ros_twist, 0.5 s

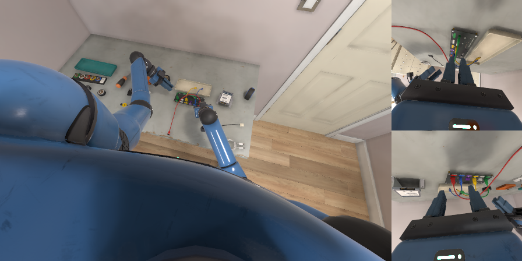R 511 159 101, 60 37 -71, -53 85 0, 54. L 567 380 114, 8 -66 -75, 99 12 0, 14. Camera 85 21 797, 37 15 -92, 37 -93 0

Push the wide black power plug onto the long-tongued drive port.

right_twist: {linear: {x: -0.040, y: -0.048, z: -0.015}, angular: {x: 0.00, y: 0.01, z: 1.17}}
right_gripper: {position: 0.054}
left_twist: {linear: {x: 0.000, y: 0.000, z: 0.000}, angular: {x: 0.00, y: 0.00, z: 0.00}}
left_gripper: {position: 0.014}
